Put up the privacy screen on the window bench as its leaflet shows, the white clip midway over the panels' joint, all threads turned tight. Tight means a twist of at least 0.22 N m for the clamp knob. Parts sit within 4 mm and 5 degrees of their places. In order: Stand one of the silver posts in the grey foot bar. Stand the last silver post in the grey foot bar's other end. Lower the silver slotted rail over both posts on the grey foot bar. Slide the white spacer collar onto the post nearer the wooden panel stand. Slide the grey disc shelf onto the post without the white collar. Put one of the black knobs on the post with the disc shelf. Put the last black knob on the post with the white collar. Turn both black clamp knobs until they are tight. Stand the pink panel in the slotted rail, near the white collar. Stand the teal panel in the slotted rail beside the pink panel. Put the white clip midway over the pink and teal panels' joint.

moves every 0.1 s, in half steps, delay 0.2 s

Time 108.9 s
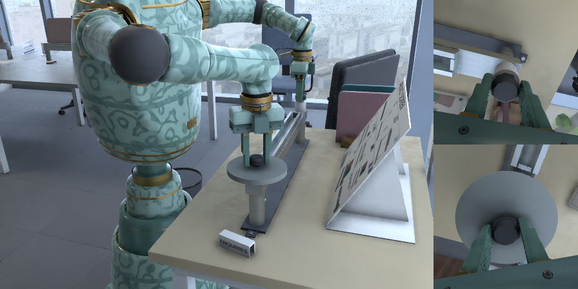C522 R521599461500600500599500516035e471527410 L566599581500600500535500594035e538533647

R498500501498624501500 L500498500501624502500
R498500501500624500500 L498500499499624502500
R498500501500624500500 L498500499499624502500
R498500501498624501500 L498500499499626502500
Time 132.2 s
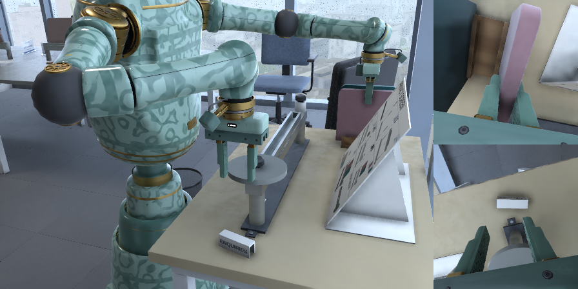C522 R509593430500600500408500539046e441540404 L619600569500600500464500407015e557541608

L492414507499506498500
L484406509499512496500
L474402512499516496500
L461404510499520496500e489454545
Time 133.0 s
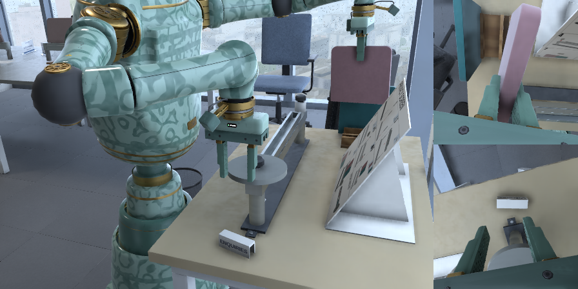C522 R509592430500600500408500539046e441540404 L609564571505600498447501415015e555525620

L415464454500554500500
L412476449500556500500
L409484446500558500500
L407492447501556502500
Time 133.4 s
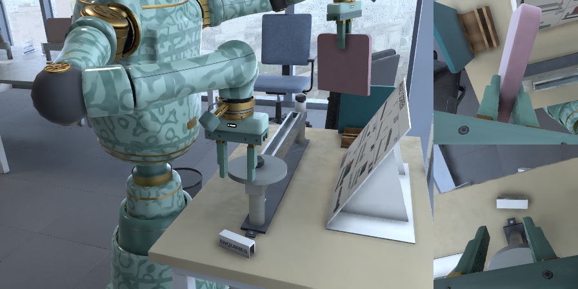C522 R509593430500600500408500539046e441540404 L592555564505600497420502440015e553521625

L405498447502556501500
L406508451502556501500
L409518454501558504500
L415528461501558504500
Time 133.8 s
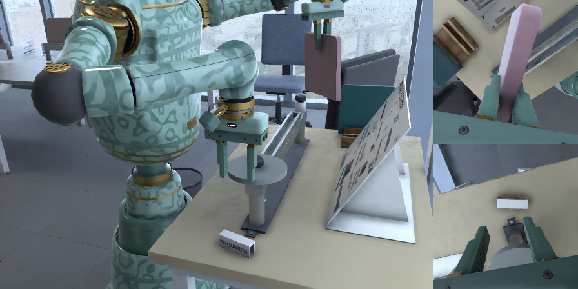C522 R509593430500600500408500539046e441540404 L573554553504600497403503476015e554520623

L425534464503556503500
L440536474505552503500
L455536482505546503500
L472526490503532503500
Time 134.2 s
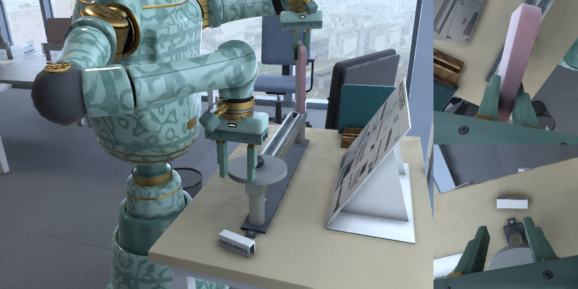C522 R509593430500600500408500539046e441540404 L557560545501600498401502517015e556524618

L486514496502518501500
L495504497
L498500499500502500500
hold
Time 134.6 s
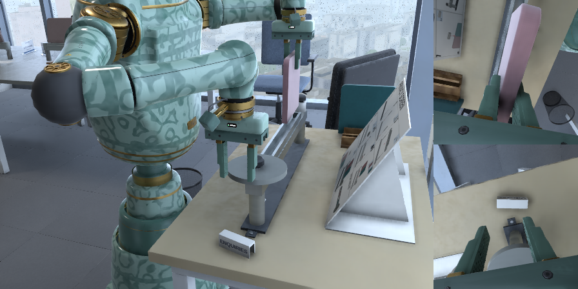C522 R509593430500600500408500539046e441540404 L552565544500600500407500536015e557528614

hold
L498500499
L496502493
L493506490
L492510488
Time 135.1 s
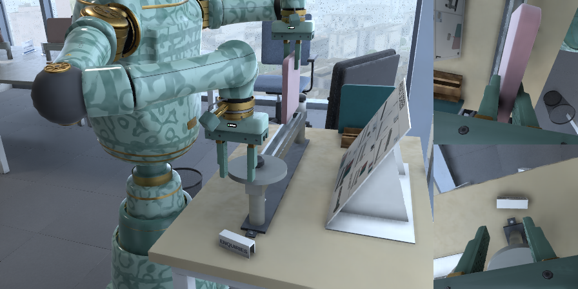C522 R509593430500600500408500539046e441540404 L552565543500600500407500537015e557528613

L493518492501502498500
L497524497
L500524500500500500500
L499524504
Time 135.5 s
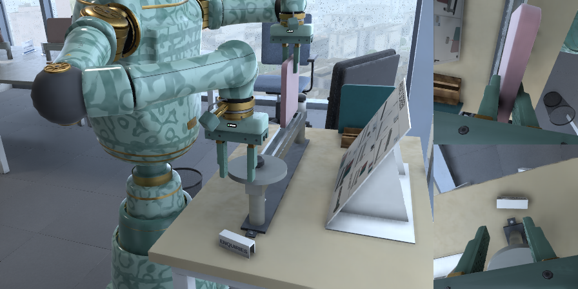C522 R508593430500600500408500539046e441540404 L550568541500600500407500537015e558530611

L501520504
L499516504
L501510502
L498506501
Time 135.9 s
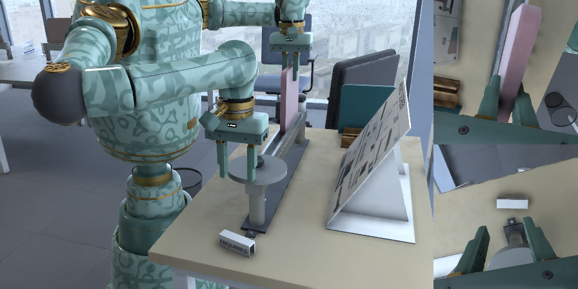C522 R509593430500600500408500539046e441540404 L551573541500600500407500537015e557534611

L500502500
hold
hold
L498502501500500500526
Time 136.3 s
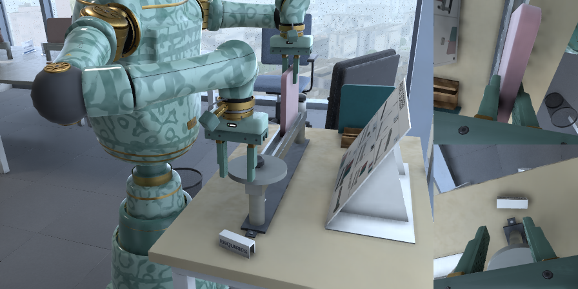C522 R508592430500600500408500539046e441540404 L551575541500600500407500537015e557536612

hold
hold
hold
L500492500
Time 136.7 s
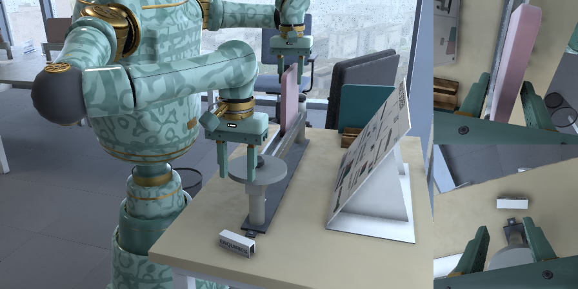C522 R508593430500600500408500539046e441540404 L551575541500600500407500537041e557536612

L500480500
L502460501498498501500
L506436505496492501500
L522426512492480500500
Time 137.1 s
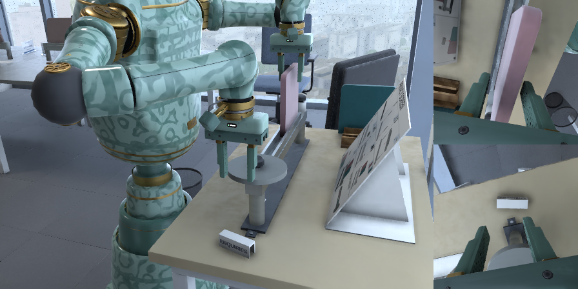C522 R509593430500600500408500539046e441540404 L551572541500600500407500537041e557534612

L547434525488464502500
L572456539486454502500
L586482549488448502500
L594506555492446500500
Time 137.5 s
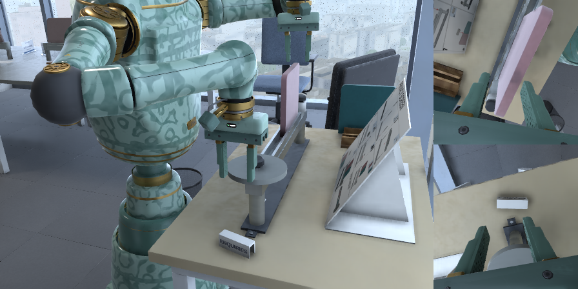C522 R508593430500600500408500539046e441540404 L558559545500600493402501519041e556526616

L593524560494444500500
L590536563496444499500
L587542566496444499500
L585546566495446497500
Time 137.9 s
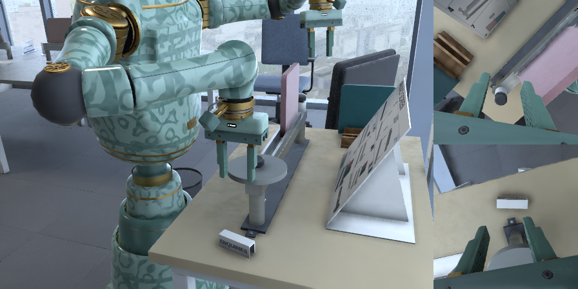C522 R508593430500600500408500539046e441540404 L577560556503599487402500480041e552528627

L582548565497448497500
L582548565496448495500
L584550565496448495500
L582550565496448493500
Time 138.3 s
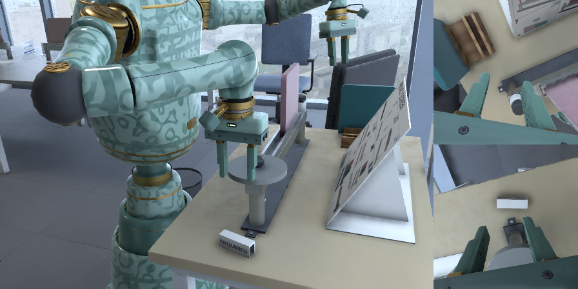C522 R508592430500600500408500539046e441540404 L595570570508599486417499444041e549533633

L582552565498448492500
L578550564498450492500
L572546560498454492500
L558536547500464494500
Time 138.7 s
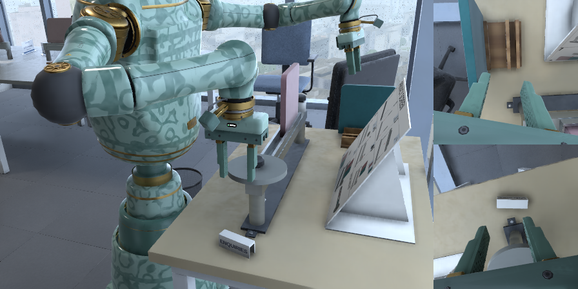C522 R508592430500600500408500539046e441540404 L613580583517598488444499417041e547538635

L536524529501478496500
L518512511501488496500
L506504505
hold
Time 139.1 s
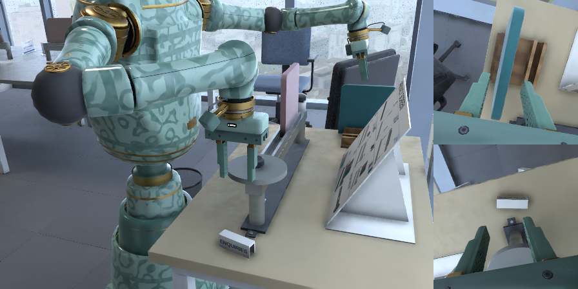C522 R509593430500600500408500539046e441540404 L623587592521597491463499407041e548540632

hold
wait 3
L499498498
hold
hold
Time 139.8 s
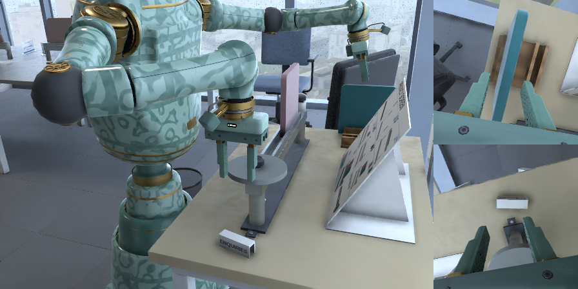C522 R509593430500600500408500539046e441540404 L624587592523597492465500406041e548541632

hold
L504506499
L507516496
L510532493500502500500
L514542492
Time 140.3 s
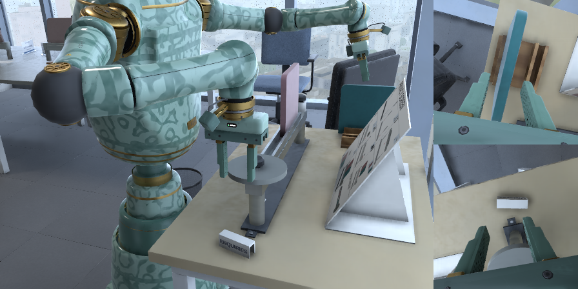C522 R508592430500600500408500539046e441540404 L624587592523597492465500406041e548541632

L516544491
L512540492
L509536495
L508530498
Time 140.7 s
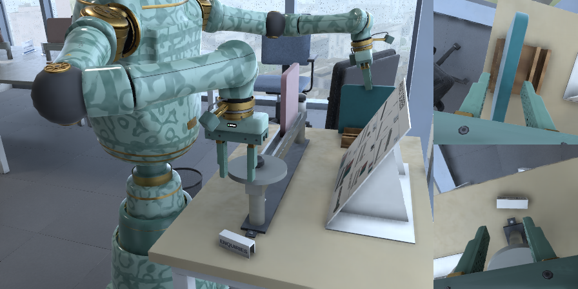C522 R509593430500600500408500539046e441540404 L627595590523597491464500407041e550544628

L504520499
L502512499
hold
L500500500
